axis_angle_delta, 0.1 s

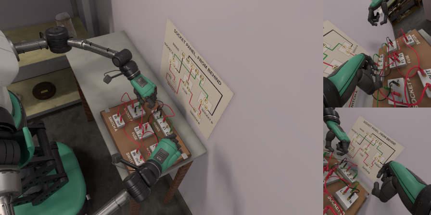R 568 -391 170, 53 24 -81, 74 34 58, 5, tips 17 32 106, 18 62 108, 6 44 75, -10 40 66, -21 39 59. L 597 -161 108, 12 -19 -97, -33 92 -22, 7, tips 18 -32 106, 18 -63 108, 6 -44 74, -10 -41 66, -21 -39 59. Base. Camera 312 -644 900, 35 46 -82, 87 -48 10

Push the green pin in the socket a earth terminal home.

right position: 0.0 0.0 0.0; gripper: 0.5; thumb: 0.0 0.0 0.0; index: 0.0 0.0 0.0; middle: 0.0 0.1 0.0; ring: 0.0 0.0 0.0; little: -0.1 0.0 0.0
left position: 0.0 0.0 -0.2; rotation: 0.51 -0.15 0.85 0.1; gripper: 0.6; thumb: 0.0 0.0 0.0; index: 0.0 0.1 0.0; middle: 0.0 0.0 0.0; ring: 0.0 0.1 0.0; little: 0.0 0.0 0.0
base: 0.0 0.0 0.0
